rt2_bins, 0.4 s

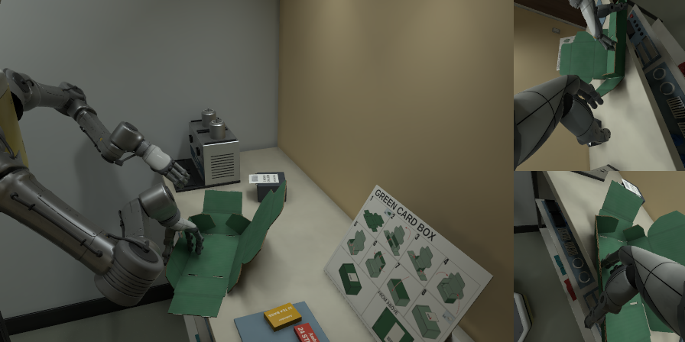R 492 -33 859, -17 -12 -98, 82 53 -21, 104, tips 9 -8 134, 25 109 135, 7 121 134, -11 110 132. L 541 254 964, 55 26 -79, -43 91 0, 52, tips 13 -17 134, 25 -85 135, 6 -85 135, -12 -86 132. Base. Camera 376 -1119 1651, 29 85 -43, 95 -32 -1

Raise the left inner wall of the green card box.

0 123 125 130 132 122 152 6 128 128 128 128 128 128 128 124 128 128 128 128 128 128 128 128 128 128 126 128 128 128 128 128 128 128 128 128 128 128 128 128 128 128
